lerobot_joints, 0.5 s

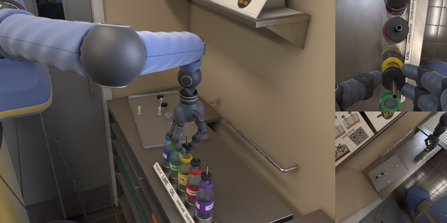R joints 113 68 -125 121 -74 0 -42, 594 -460 231, 0 0 -100, -100 -5 0, 24, tips 0 -23 176, 15 24 178, -15 23 178. Torso joints 900. Base. Camera 197 -1327 919, 30 81 -50, 94 -35 0
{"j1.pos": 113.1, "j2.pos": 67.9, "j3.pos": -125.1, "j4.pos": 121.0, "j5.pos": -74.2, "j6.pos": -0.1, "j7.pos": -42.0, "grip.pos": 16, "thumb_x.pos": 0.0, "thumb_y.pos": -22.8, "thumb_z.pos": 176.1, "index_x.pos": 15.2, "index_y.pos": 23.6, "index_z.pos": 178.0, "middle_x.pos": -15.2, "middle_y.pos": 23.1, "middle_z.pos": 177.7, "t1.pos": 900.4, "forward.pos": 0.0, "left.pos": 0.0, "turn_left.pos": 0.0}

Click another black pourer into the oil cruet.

{"j1.pos": 111.6, "j2.pos": 67.7, "j3.pos": -125.3, "j4.pos": 120.6, "j5.pos": -73.0, "j6.pos": -1.1, "j7.pos": -42.3, "grip.pos": 5, "thumb_x.pos": 0.0, "thumb_y.pos": -6.6, "thumb_z.pos": 170.0, "index_x.pos": 15.2, "index_y.pos": 8.0, "index_z.pos": 172.5, "middle_x.pos": -15.2, "middle_y.pos": 9.9, "middle_z.pos": 173.6, "t1.pos": 900.4, "forward.pos": 0.0, "left.pos": 0.0, "turn_left.pos": 0.0}
